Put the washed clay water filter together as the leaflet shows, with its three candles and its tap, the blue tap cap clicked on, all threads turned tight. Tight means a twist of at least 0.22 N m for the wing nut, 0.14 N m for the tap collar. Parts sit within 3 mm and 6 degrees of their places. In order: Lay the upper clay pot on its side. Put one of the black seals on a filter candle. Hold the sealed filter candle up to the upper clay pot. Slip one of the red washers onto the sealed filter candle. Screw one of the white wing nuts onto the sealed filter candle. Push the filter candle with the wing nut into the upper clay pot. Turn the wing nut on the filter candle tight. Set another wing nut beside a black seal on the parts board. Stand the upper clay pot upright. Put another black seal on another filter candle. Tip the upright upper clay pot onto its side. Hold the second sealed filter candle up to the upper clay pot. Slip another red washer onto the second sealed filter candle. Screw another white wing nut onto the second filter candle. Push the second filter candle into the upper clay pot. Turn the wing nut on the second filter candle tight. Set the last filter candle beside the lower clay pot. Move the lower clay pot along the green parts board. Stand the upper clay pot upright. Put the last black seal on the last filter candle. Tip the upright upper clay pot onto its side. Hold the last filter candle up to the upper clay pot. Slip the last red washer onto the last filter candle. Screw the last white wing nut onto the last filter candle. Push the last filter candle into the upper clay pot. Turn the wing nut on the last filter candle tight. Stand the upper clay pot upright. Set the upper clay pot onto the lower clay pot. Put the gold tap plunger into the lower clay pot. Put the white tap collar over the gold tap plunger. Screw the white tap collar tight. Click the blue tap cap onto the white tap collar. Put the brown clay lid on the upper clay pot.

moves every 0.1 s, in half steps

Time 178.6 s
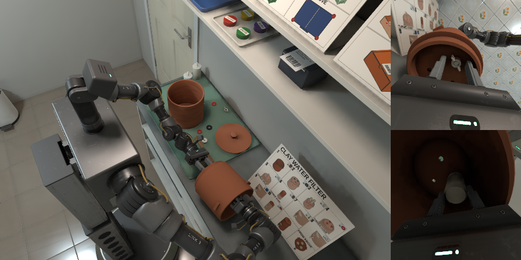C555 R536792380439508579441429461051e530749289 L521794400560493420429450451047e443767497

R497498500564492413500 L500500500436508587500
R497500500566492412500 L498500501435508590500e479520499
R497500500566492412500 L498500501435508590500
R500498500566490412500 L500500500434508588500
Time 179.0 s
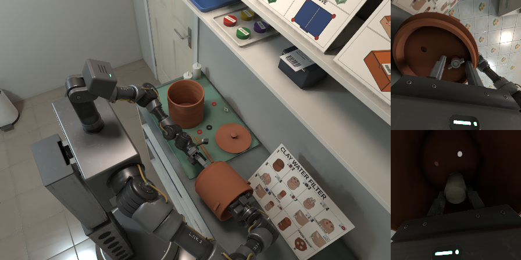C555 R535792380440508579420498440051e531745287 L521794400560493420474404489047e439771497

R500500500566490412500 L500502500434506588500
R500500500566492412500 L498500501435508590500e479522496
R497500500566492412500e506480495 L498500501436508587500
R499500498566492412500 L500498500434508588500
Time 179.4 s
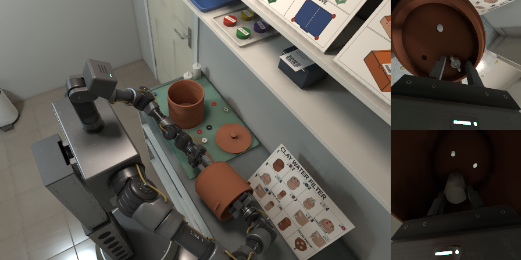C555 R535792380439508579446568452051e533742287 L521794400560493421534412534047e434776496

R500500500564492413500 L499500498436508587500
R500500500564492413500 L497500500434508588500
R500500503566492412500 L497500500434508588500e481520489
R501498502566492412500 L497500500437508589500
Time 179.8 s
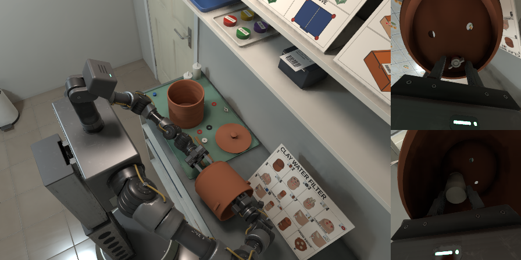C555 R536792380440508579501600491051e534739287 L520794400560493421575470560047e429781493

R500498500565490414500 L500500500436508587500
R500500500559492419500 L500500500439508582500
R500500503554492429500 L497500500446506571500
R498498501538494448500 L498498501462504552500
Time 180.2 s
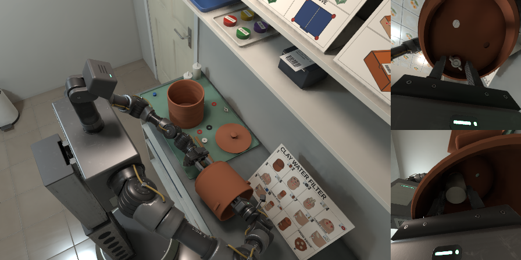C555 R536792380440508579551581530051e535737288 L520795400561493421576536555047e426785489

R500498500520498474500 L499500498481502527500
hold
hold
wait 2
L498498501500500500460
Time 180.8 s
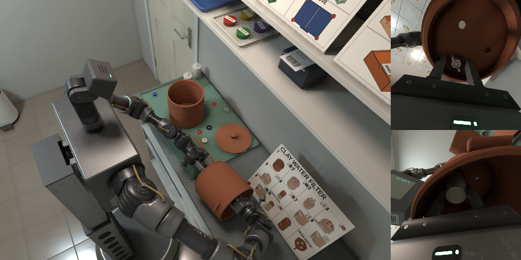C555 R536792380440508580555576534051e535737288 L520794400561493421573544552047e425786489

L498498501500500500460
L498500501500500500460
R498498501502500499500 L500500500500500500460
L500500500500500500470
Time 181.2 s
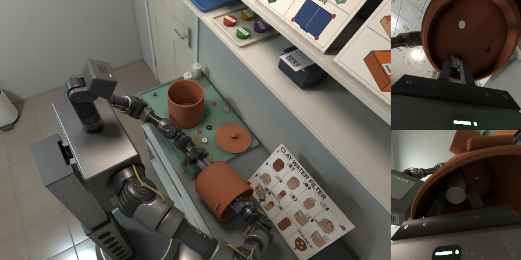C555 R536792380440508579556575535051e535737288 L520794400561493421573544552021e425786489

hold
R500498500491500515500
R498500501474504538500
R497500500455506563500
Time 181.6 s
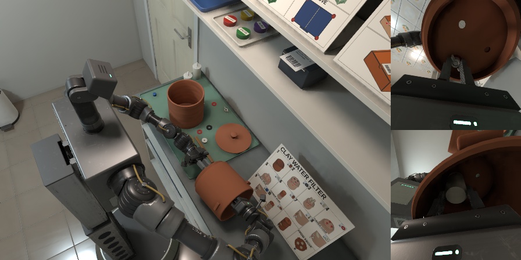C555 R536792380439508579543587524051e535737288 L520794400561493421573544552021e425786489

R497498500441508581500
R497498500434510591500
R497498500432510592500
R498498501432510592500
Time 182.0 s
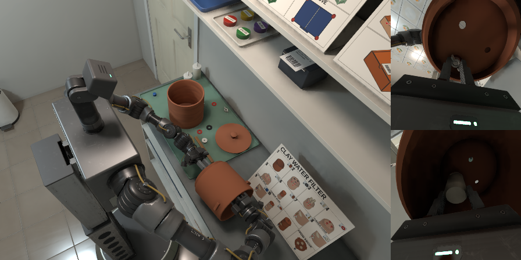C555 R535792380440508579491598484051e534739287 L520794400560493421573544552021e425786489

R500498500434508591500
R500498500434508591500
R498498501432510592500
R498498501432510592500e494510499
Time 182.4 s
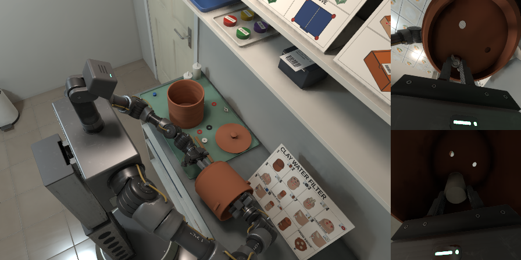C555 R535792380440508579433549444051e532742287 L520794400560493421573544552021e425786489

R498498501432510592500
R500498500432510592500
R500498500432510592500
R500498500432510592500 L500500500
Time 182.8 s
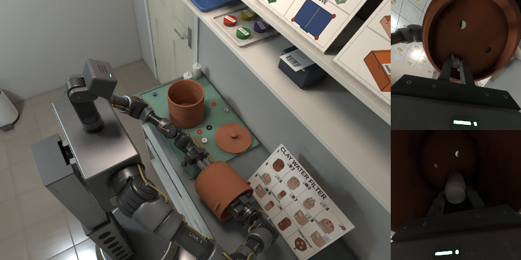C555 R535792380440508579422471444051e531745287 L520794400560493420573544552021e425786489

R500498500432510592500
R501498502432510592500 L500500500
R500498503432510592500
R501498502431510594500 L500500500512498486500
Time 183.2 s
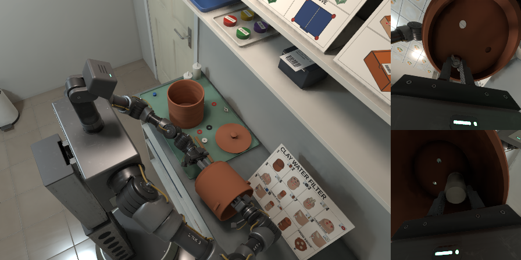C555 R536791380439508579459411478051e530749289 L520794400560493421574543552021e425786488

R501500502432510595500 L500500500529496462500e513486513
R501500502437510589500 L500500500548494438500
R500498503444508578500 L501500502562494420500
R498498501459506555500 L500500500567494410500
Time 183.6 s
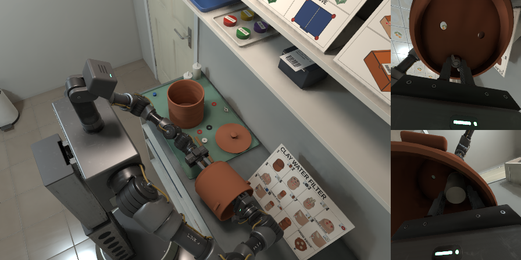C555 R536792380440508579515403521051e529753291 L521794400561493421578488561021e427783491

R498498501479504529500 L500500500571492405500
L500500500571492405500e528472516
L500500500572492407500
L500500500572492407500
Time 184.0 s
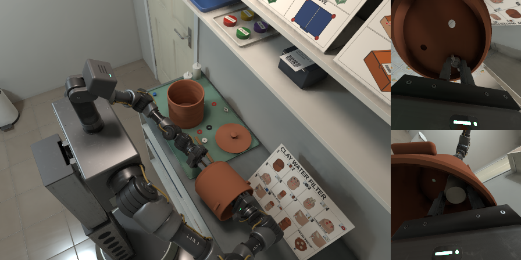C555 R536792380440508580522406526051e529754291 L521794400561492421543420541021e432779494

L500500500572494407500
L500500500572494407500e531468511
L499500498572492407500
L499500498565492414500
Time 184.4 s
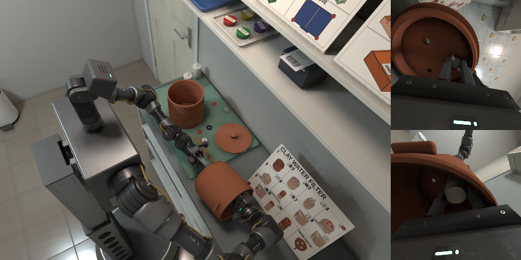C555 R536792380440508580522406526051e529754291 L521794400561492421488401500021e437774496

L499500498558494425500
L499500498553496434500e526474505
L499500498546496442500
L499500498541496448500
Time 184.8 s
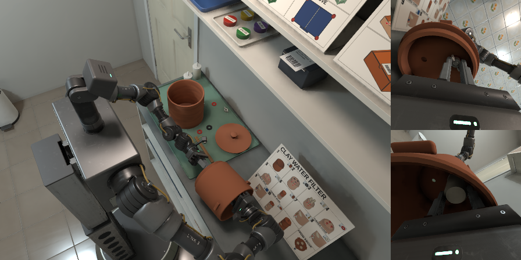C555 R536792380440508579522406526051e529754291 L521794400561492421442427463021e441770497

L499500498541496448500
L499500498541496448500
L499500498541496448500
L499500498539496450500e522478499
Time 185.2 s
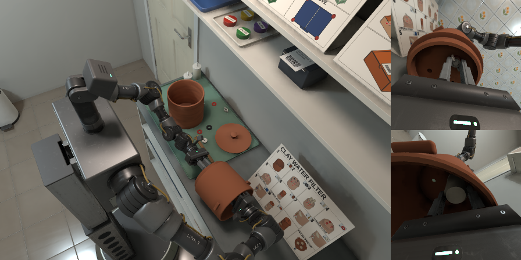C555 R536792380440508579522406526051e529754291 L521794400561492421424465445021e443767497

L499500498539496450500
R500498500500500500500 L499500498534496456500
L499500498526498468500
L499500498519500478500
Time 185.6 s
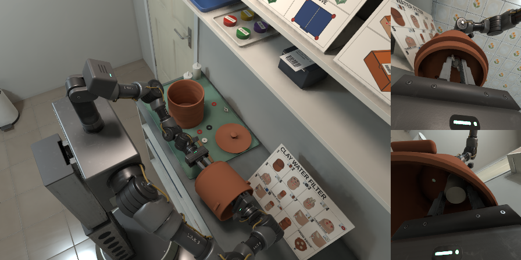C555 R536792380440508579522406525051e529754292 L521794400561492421421498439021e446764497

L502500499515500483500
L499500498515500483500
L499500498514500482500
L499500498514500482500
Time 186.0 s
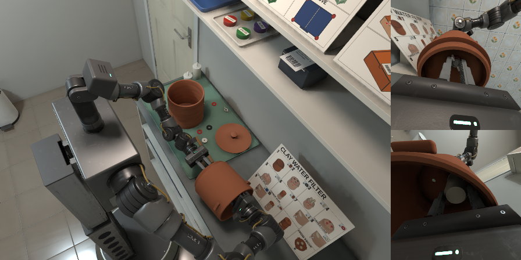C555 R536792380440508579522406525051e529754292 L521794400561492421422513439021e447763497

L500500497514500482500
L500500497514500482500
L500500497514500482500
L500500497514498482500
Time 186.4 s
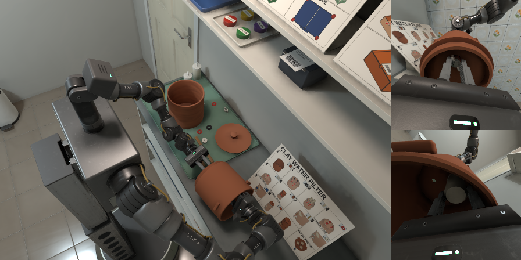C555 R536792380440508579522406525051e529754292 L521794400561492421425528440021e448763496

L500500497514498482500
L500500497514500482500
L500500497514500482500
L500500497514498482500
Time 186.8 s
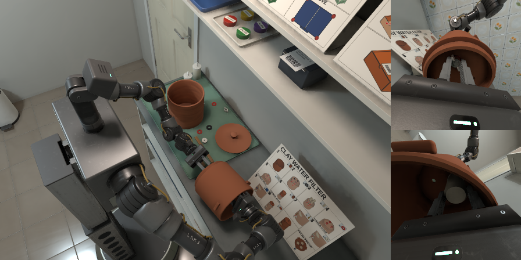C555 R536792380440507579522406525051e529754292 L521794400561492421430542442021e449762496

L500500497514498482500
L500500497514498482500
L500500497514498482500
L500500497515498483500e512488496
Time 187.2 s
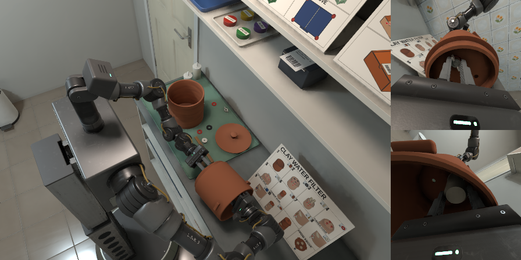C555 R536792380439507579521406525051e529754292 L521794400561492421436555446021e450761496

L500500497512500486500
L500500497510500487500
L500500497510500487500
L500500497512500486500
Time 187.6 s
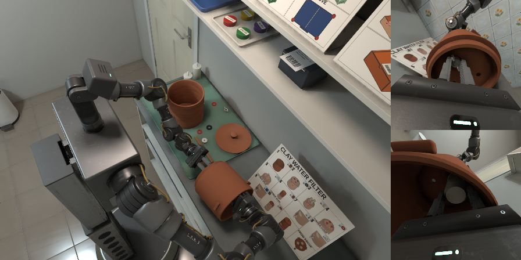C555 R536792380440507579521406525051e529754292 L521794400560493421442564449021e451760495

L500500497510500487500
L500500497510500490500
L500500500500500500500
hold
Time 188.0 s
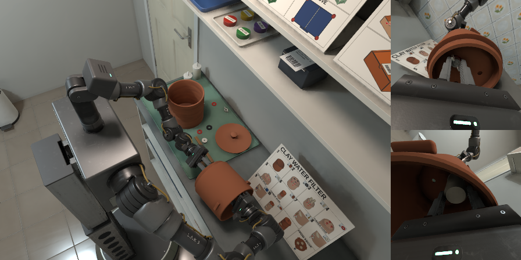C555 R536792380440507579522406525051e529754292 L521794400561493421445568452021e451759495

R499498498502500499500
hold
hold
R500498500
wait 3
R500498500500500500510 L499500498498500501526
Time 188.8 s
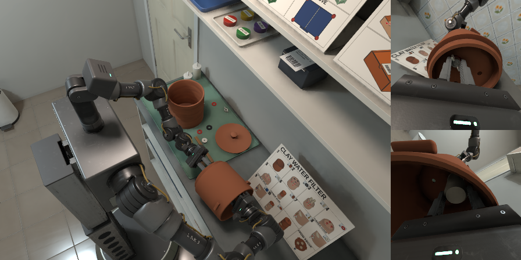C555 R536792380440507579522406525051e529754292 L521794400560493421444567451021e451760495

R500500500500500500507
hold
R497500500
hold
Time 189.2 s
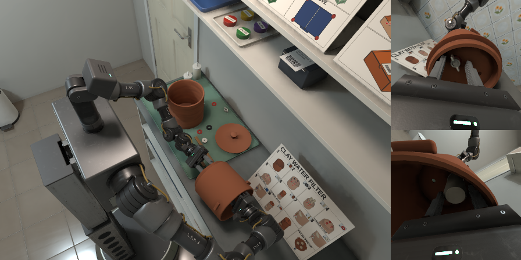C555 R536792380440507579522406525058e529754292 L521794400560492421444566451047e451760495

R507500487 L489500516
R521498469 L472502536
R534494456 L460478546497500502500
R538492451e533448507 L456438539493500508500
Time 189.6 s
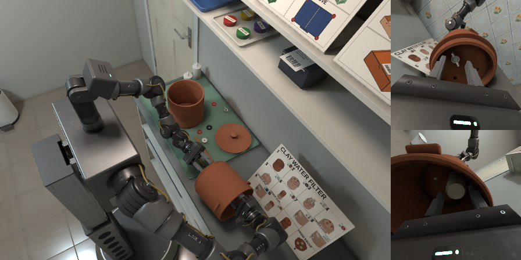C555 R540791375440507579522406525058e532750292 L516793405561492421443566450047e448758501

R538494451e534442512 L463404524490502510500
R533496452 L470390508489502511500
R532496453 L476382498489502511500e504430538
R532492453499498498500 L480380497489502511500e506426534
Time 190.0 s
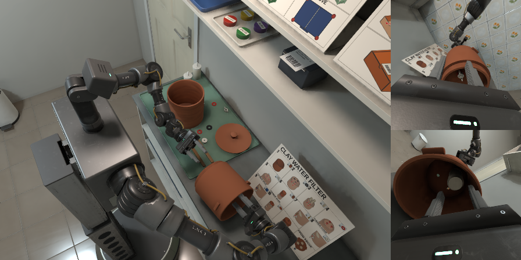C555 R547790366440507580522406525058e538740295 L509772408561491421438557446047e446745511

R517468449497496492500 L490386510495502504500e503420533
R492436443491492485500 L500398526505500494500e497414535
R460416442490488480500 L506418541512500486500
R437416445491488482500 L510444545517498482500
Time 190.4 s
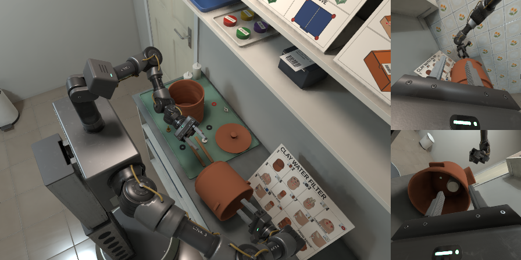C555 R547780355437516576512405530058e537727286 L509752412561491421439559447047e445729518

R417434455494492489500 L511472537513500485500
R409452464 L507490520507500492500
R413466476502502503500
R423476486505504509500
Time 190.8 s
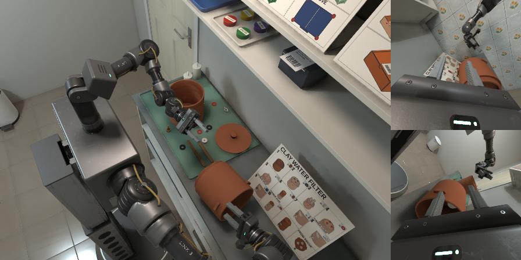C555 R530769347436520574507406532058e521720265 L510748417560493421444566451047e443723521

R430484498507506515500
R435486507508508517500
R439484512508510514500
R445482514506508511500
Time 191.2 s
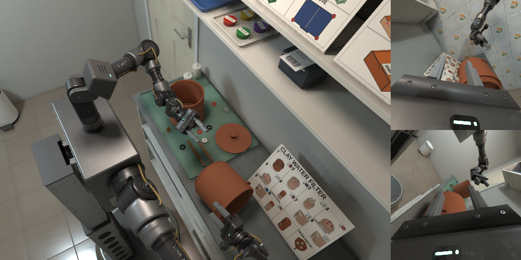C555 R517766347438511578518405527058e512714258 L510748417560492421444566451047e443723521

R461486512503504508500
R480494507
hold
hold
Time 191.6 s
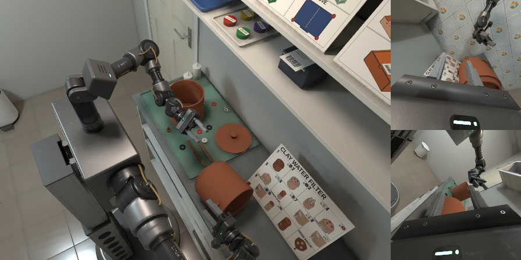C555 R512764349439508579521406526058e510712256 L510748417560492421444566451047e443723521

hold
hold
hold
B500500495
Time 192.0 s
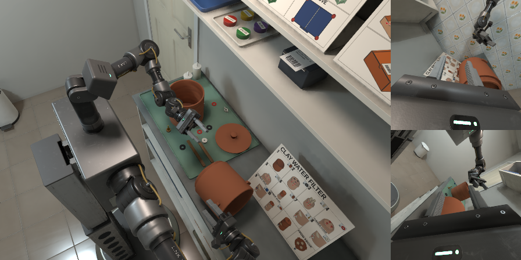C555 R512764348439508579521406526058e510712256 L510748417560492421444566451047e443724521

B500500482
R500500497 B500500465
B500500449
L500498493 B500500440
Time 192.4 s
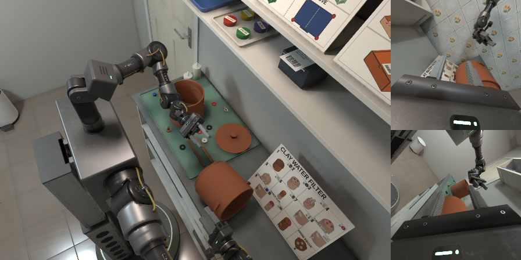C555 R509764339447508584524406524058e498712247 L513748408553492415439566456047e456723517

R498500497 B500500433
R499500498500502500500 B500500433
R498498501 B500500436
L498500501 B500500448
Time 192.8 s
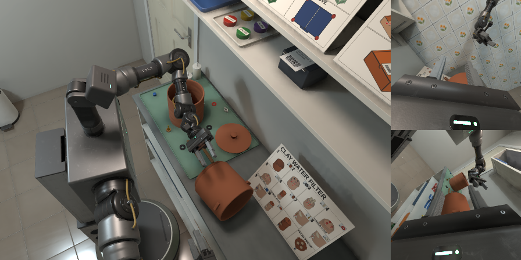C555 R498764319465508593528406518058e470711232 L517748386535493407432566469047e482723505

B500500461
B500500477
R501500504 L501500504
R502500506500498500500 L500500507
